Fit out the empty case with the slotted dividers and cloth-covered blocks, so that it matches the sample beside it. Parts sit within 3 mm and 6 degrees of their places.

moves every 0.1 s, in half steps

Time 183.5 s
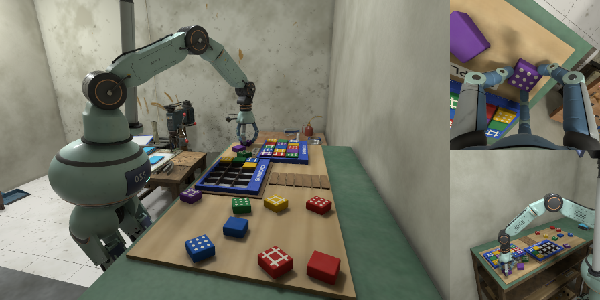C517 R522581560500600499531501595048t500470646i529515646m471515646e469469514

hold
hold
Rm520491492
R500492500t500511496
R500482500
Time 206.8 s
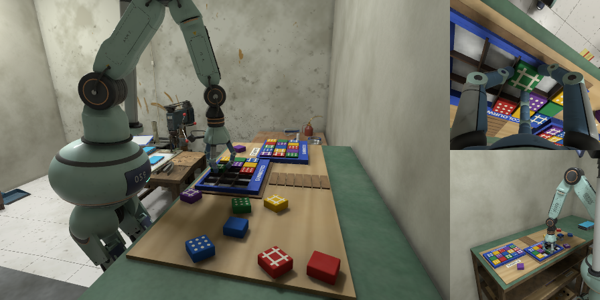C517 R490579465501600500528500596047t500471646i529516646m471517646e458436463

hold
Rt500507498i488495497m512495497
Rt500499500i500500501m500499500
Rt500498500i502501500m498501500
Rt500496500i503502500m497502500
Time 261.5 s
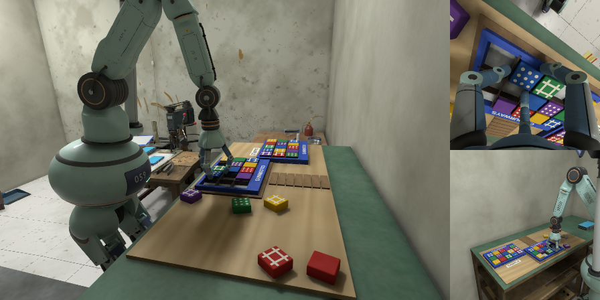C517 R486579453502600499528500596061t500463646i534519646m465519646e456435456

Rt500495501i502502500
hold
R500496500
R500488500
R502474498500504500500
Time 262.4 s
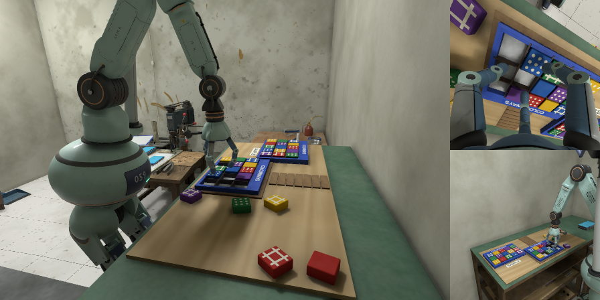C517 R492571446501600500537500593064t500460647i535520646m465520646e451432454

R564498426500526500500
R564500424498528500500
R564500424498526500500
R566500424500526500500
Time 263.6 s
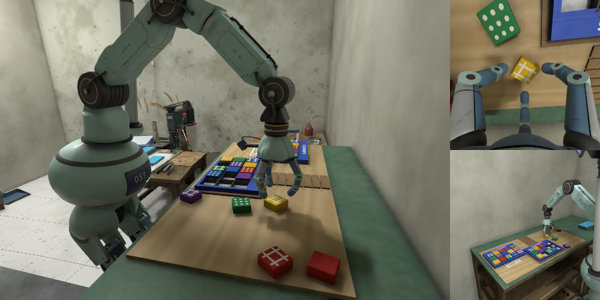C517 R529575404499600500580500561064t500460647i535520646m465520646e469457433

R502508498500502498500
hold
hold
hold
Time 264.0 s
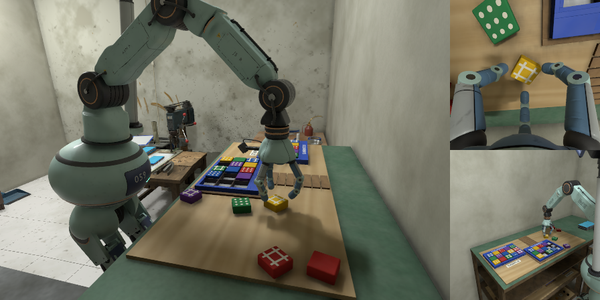C517 R529576404500600500580500560064t500460647i535520646m465520646e469458433

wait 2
R500506500
R500512500
R500518500
R500522500
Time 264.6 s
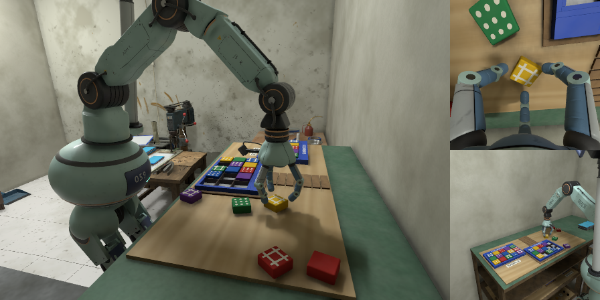C517 R529578404500600500580500560064t500460647i535520646m465520646e470459433

R500520500
R500514500
hold
hold
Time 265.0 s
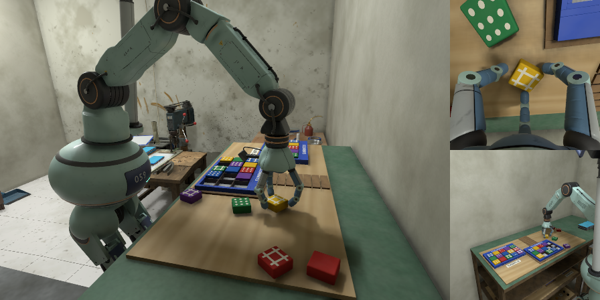C517 R529581404500600500580500560064t500460647i535520646m465520646e471461432

hold
R500500502t500512500i490495500m510495500
hold
Rt500505500i496498500m504498500
Rt500501499i495498498m505497498
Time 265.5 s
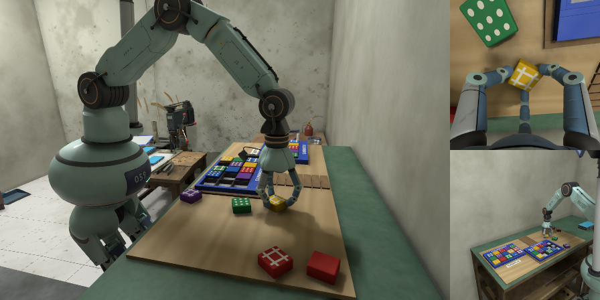C517 R530581404500600500580500560051t500469647i530517647m469517647e471461432

R500502500t500507497i487493495m513493495
Rt500514494i479489491m521489491
Ri480490492
hold
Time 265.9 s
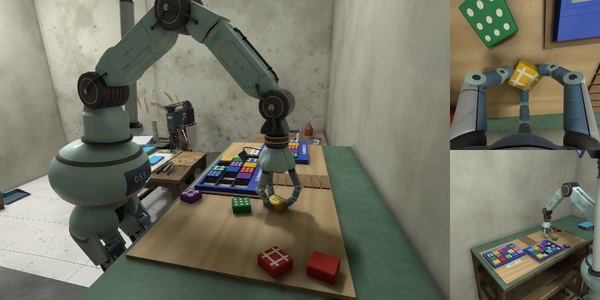C517 R530581404500600500580500560048t500470645i529516646m471515646e471461432

hold
Rt500511496
R500496500
R500488500
R500470502500498500500
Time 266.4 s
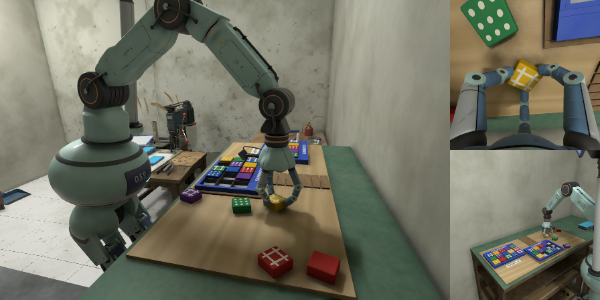C517 R530580404500600500580500560048t500470645i529516646m471515646e471460432

R498448504500496500500
R488442518500488500500
R472454544500478500500
R456470568500472500500
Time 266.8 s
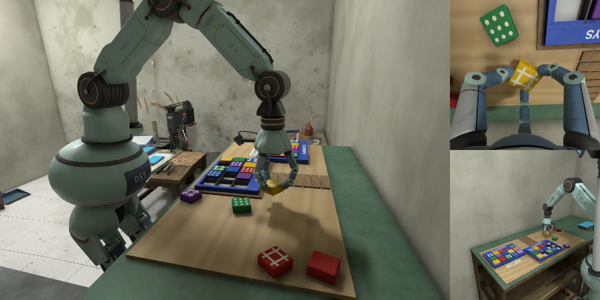C517 R527570408501600500574499567048t500470645i529516646m471515646e466451436

R444486584500468500500
R440496590500468502500
R440500590500466502500m520491493
R440500590500466500500
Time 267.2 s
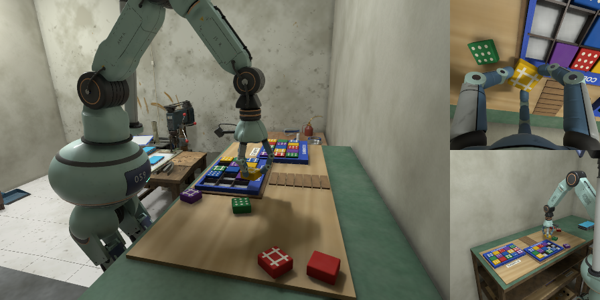C517 R514568427501600499555500583048t500470645i529516646m471515646e459440446

R440500592500466500500
R444504586502468502500
R450514576502472502500
R464526554502478500500
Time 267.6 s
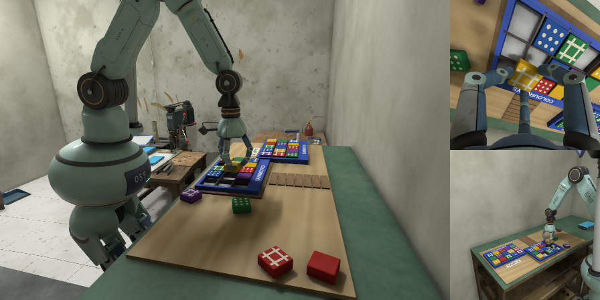C517 R501569446501600499534500594048t500470645i529516646m471515646e454434454

R482534528500486500500
R494532508i480491492m520492492
R500516500
R500506500502500500500
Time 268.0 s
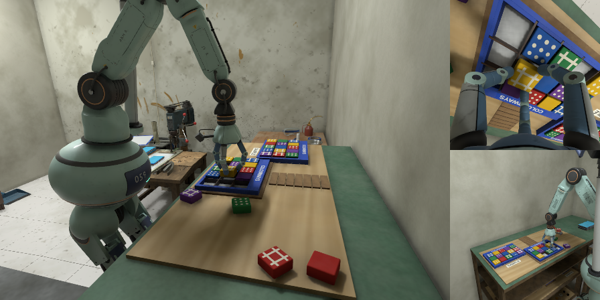C517 R499575449501600499528500596048t500470645i529516646m471516646e457436455

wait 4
Ri479492492
hold
hold
R500502498
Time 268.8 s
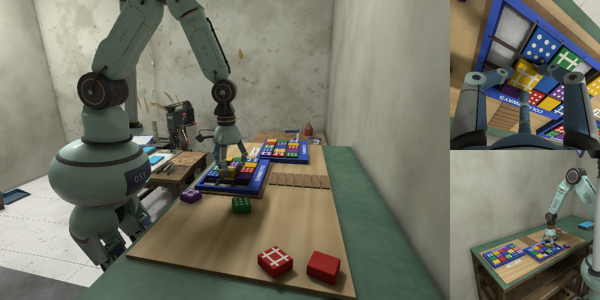C517 R499575449501600500528500596048t500471645i529516646m471516646e457437455

R498504498
R498506498500502500500
R500506500
R500506500
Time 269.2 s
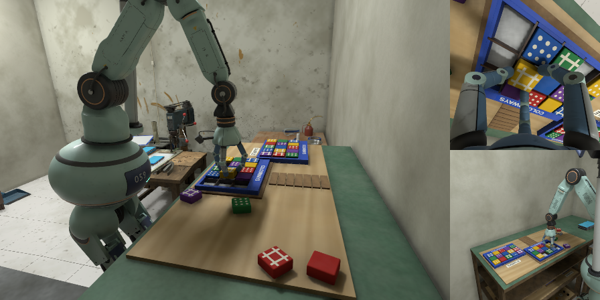C517 R499577449501600500529500596048t500471645i529516646m471516646e458437455

R500506500
R500506500
hold
hold
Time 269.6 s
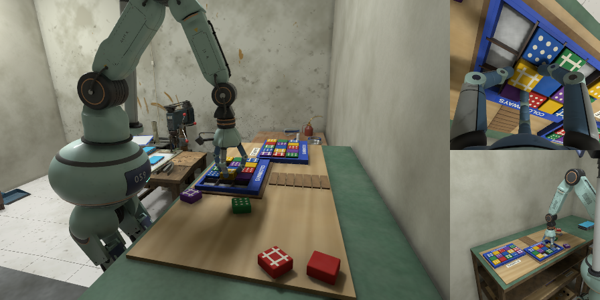C517 R499578449501600500529500596049t500470645i529516646m470516646e459438455

hold
Rt500505498i489496497m511496497
Rt500501500i499500500m501500500
R500498500t500498500i502501500m498501500
Rt500496500i503502500m497502500
Rt500492500i505503500m495503500
Rt500492501i505504500m495504500
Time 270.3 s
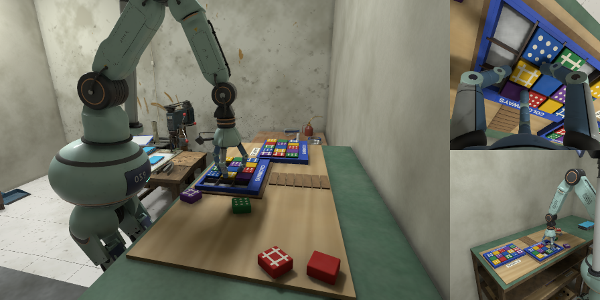C517 R499577449501600500529500596059t500464645i534518646m466518646e459438455

Ri503502500m498502500
Rt500497501i501501501
R500498500
R500494500
R500484496500498500500m500500501
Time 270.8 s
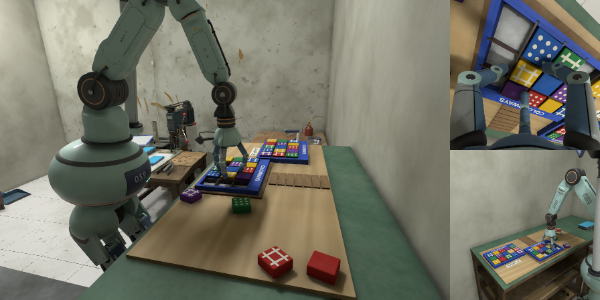C517 R499577449501600500529500596065t500460647i536520647m465520646e458437455

R500472490500496500500
R504472470500492500500
R510482438500488500500
R514490412500482502500
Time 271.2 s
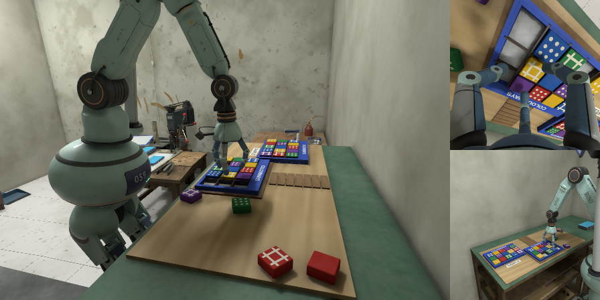C517 R500572442501600500523500597065t500460647i536520647m465520647e455435452

R514496400500480502500
R514500398500478500500
R514502398500478500500
R514504400498480500500
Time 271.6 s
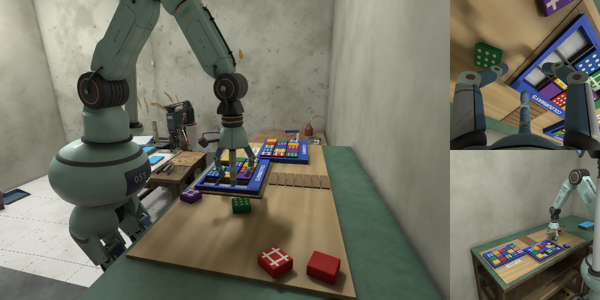C517 R503571420500600501507499600065t500460647i535520647m465520647e456439441

R514506402498480500500
R510512422498484500500
R506522450498488500500
R502522478
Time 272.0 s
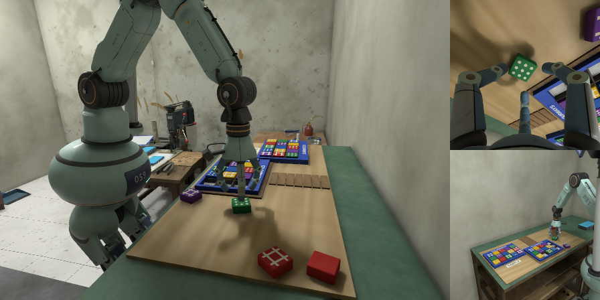C517 R506574403500600500495500600065t500460647i535520647m465520647e458445433

R502512494
hold
R500502502
hold
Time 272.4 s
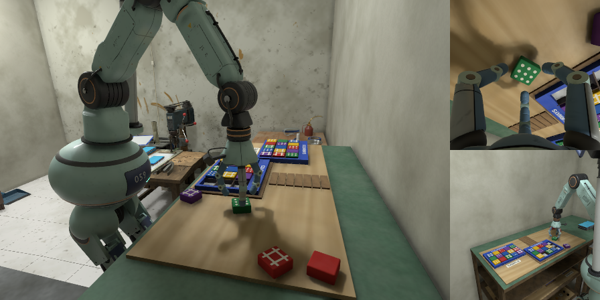C517 R506576402500600500494500600065t500460647i535520647m465520647e459446432

hold
hold
hold
R502506500
R504514502500498500500
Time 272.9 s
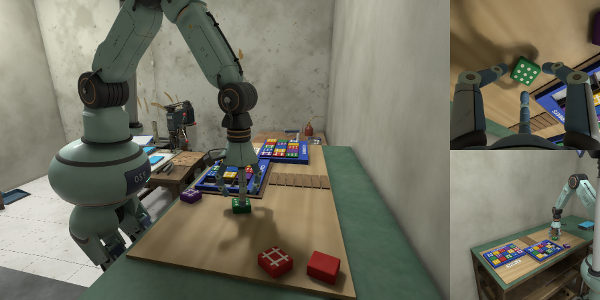C517 R506577402500600500494500600065t500460647i535520647m465520647e460447432

R502520502
R500522500
R500520500
R500514500
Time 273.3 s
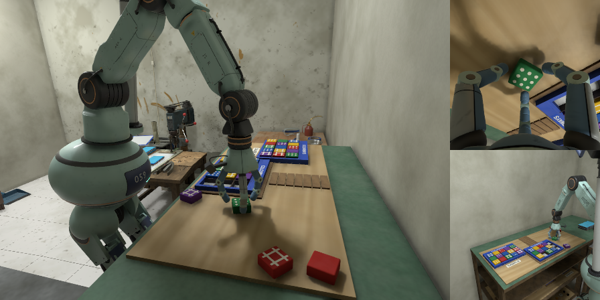C517 R506581403500600500493500600065t500460647i535520647m465520647e462449431

hold
R500502500
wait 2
Rt500506500i494497500m506497500
Rt500512500i489494500m511494500
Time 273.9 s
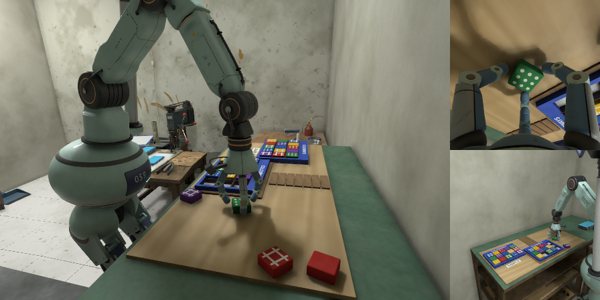C517 R506582403500600500493500600063t500461647i534520647m466519647e462450431

Rt500503500i498499500m502499500
Rt500504499i493496498m507496498
Rt500507497i486493495m514493495
Rt500515495i479488491m522488491
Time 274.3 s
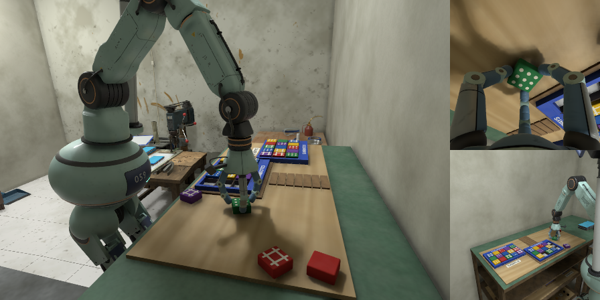C517 R506582403500600500493500600050t500468646i530516646m470516647e462450431

hold
Ri480490492
Ri480491492m520491492
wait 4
R500492500
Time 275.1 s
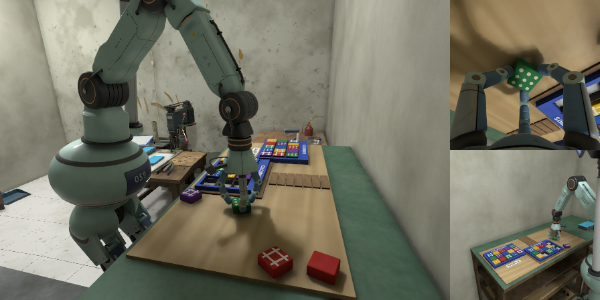C517 R506582403500600500493500600048t500470646i529515646m471515646e462450431

R500482500
R500460502500504500500
R500442510500508500500i479492492
R502446536500514500500
